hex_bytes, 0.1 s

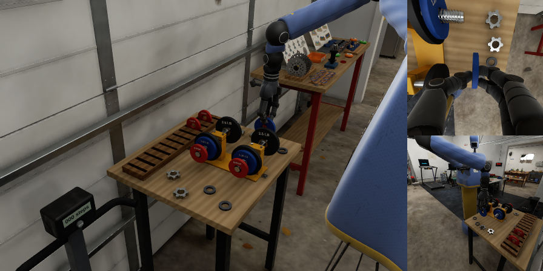R 267 678 1312, -1 100 1, 56 0 83, 6, tips 0 -15 176, 15 14 178, -15 14 178. Base. Camera 831, 0 50 86, 100 -1 0

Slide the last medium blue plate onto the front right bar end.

7617E3803800800800FFF800800800800800800800800800800800800
